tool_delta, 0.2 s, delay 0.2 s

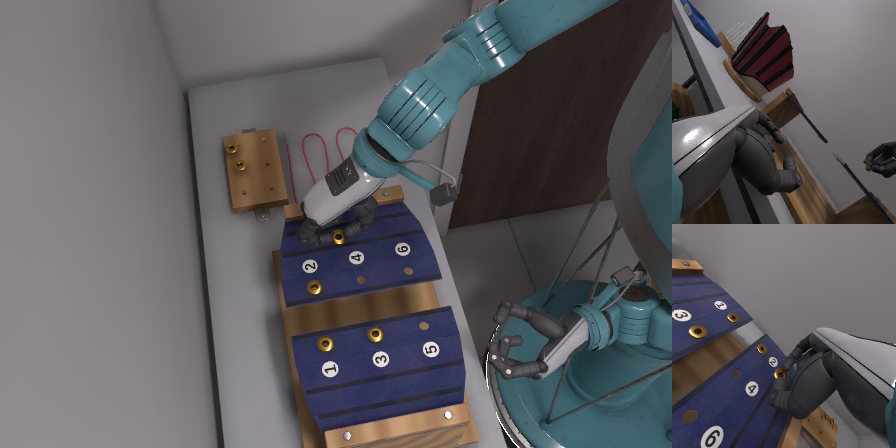R -20 757 440, 0 100 0, -95 0 -32, 6, tips 18 31 107, 18 60 108, 7 44 65. L 181 852 347, -94 -10 31, 31 0 95, 15, tips 18 -26 107, 17 -68 107, 6 -43 75. Base. Camera 1674, -2 85 52, 100 3 0

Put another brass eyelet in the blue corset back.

R548485522500500499497t500502498i501496499m500500500 L500500500t500500500i500500500m500500500
